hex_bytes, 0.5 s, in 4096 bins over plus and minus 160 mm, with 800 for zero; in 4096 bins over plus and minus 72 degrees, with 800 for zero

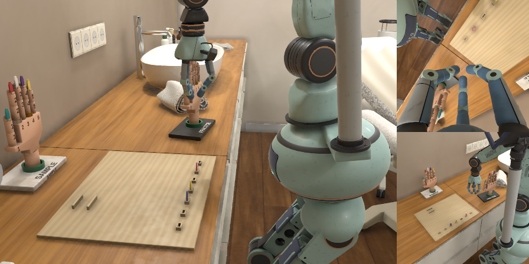R -15 279 1016, 0 100 1, -100 0 -3, 15, tips 0 -16 146, 14 8 147, -13 8 147. Base. Camera 482, 0 36 93, 100 1 0

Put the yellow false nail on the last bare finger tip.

CE2825BC3800801ACCE3A800800800800800800800800800800800800
